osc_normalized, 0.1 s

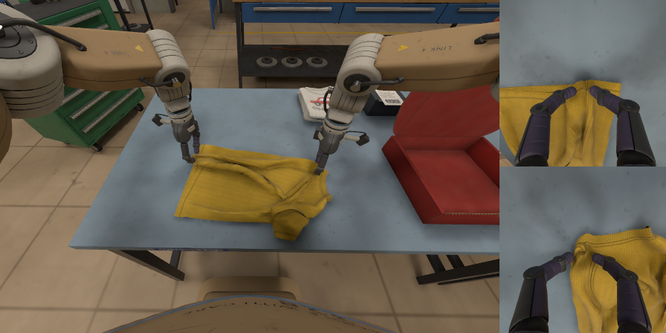R 465 -209 29, -1 0 -100, -95 31 1, 28, tips 0 -22 146, 0 22 147. L 506 175 30, 0 0 -100, 99 -14 0, 20, tips 0 19 146, 0 -17 147. Base. Head 0 52. Camera 106 0 484, 61 0 -79, 0 -100 0

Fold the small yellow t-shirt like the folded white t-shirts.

[0.001, -0.001, -0.021, 0.000, 0.000, 0.000, 0.56, 0.000, 0.000, 0.000, 0.000, 0.000, 0.000, 0.000, -0.002, -0.013, 0.000, 0.000, 0.000, 0.69, 0.000, 0.000, 0.000, 0.000, 0.000, 0.000, 0.000, 0.000, 0.000, 0.000, 0.000]
